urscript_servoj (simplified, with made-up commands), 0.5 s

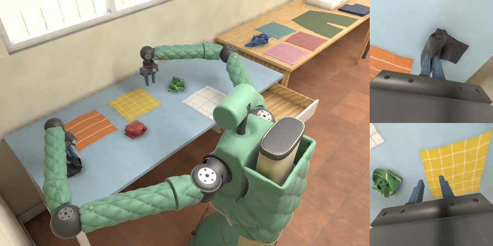R joints 108 42 -98 92 -77 94 -120, 838 -219 965, 0 -1 -100, 18 98 -1, 38. L joints 104 65 -97 98 102 -90 33, 775 448 899, 1 -13 -99, 1 99 -13, 7. Torso joints 460. Base. Camera -353 895 2031, 48 -58 -66, -78 -63 -1
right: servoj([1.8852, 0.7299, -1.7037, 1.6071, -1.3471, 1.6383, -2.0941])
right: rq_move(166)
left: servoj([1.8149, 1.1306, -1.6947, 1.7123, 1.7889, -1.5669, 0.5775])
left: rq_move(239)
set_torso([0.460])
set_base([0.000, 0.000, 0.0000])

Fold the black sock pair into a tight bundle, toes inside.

right: servoj([1.8843, 0.7304, -1.7040, 1.6069, -1.3476, 1.6376, -2.0948])
left: servoj([1.7559, 1.2353, -1.6624, 1.6641, 1.9620, -1.4157, 0.5663])
left: rq_move(245)
